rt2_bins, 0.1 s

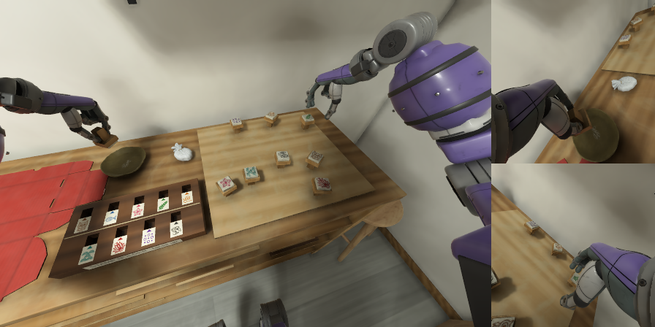R 551 -366 951, 0 0 -100, 98 18 0, 58, tips 15 10 124, 24 83 125, 7 84 126, -10 40 66. L 636 263 933, -1 -1 -100, -87 50 0, 9, tips 15 -28 124, 17 -60 125, 6 -45 63, -10 -43 56. Base. Head -16 50. Camera 181 -22 1229, 62 -18 -77, -28 -96 0

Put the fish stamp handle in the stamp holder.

0 127 132 129 133 129 126 100 128 128 128 128 128 128 128 128 128 128 128 128 128 128 133 127 128 128 255 128 128 128 128 128 128 128 128 128 128 128 128 128 128 128 128 128
